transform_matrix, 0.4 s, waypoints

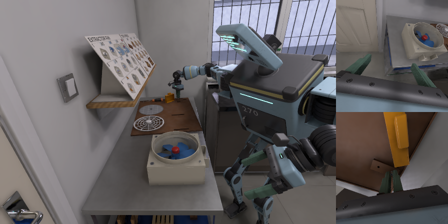R 82 -813 41, 0 0 -100, 14 -99 0, 8. L 550 254 219, 49 -57 -66, -75 -66 1, 110. Base. Camera 910 455 606, -44 -79 -43, -86 51 -6
right matrix: 0.989 0.145 0.001 0.082 0.145 -0.989 -0.002 -0.813 0.001 0.002 -1.000 0.041; gripper: 0.008
left matrix: 0.445 -0.749 0.490 0.550 -0.489 -0.662 -0.568 0.254 0.750 0.014 -0.661 0.219; gripper: 0.110
base: 0.000 0.000 0.000

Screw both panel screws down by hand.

right matrix: 0.947 0.322 0.003 0.108 0.323 -0.947 -0.003 -0.780 0.002 0.004 -1.000 0.081; gripper: 0.000
left matrix: 0.727 -0.353 0.589 0.552 -0.271 -0.936 -0.226 0.212 0.631 0.005 -0.776 0.229; gripper: 0.042
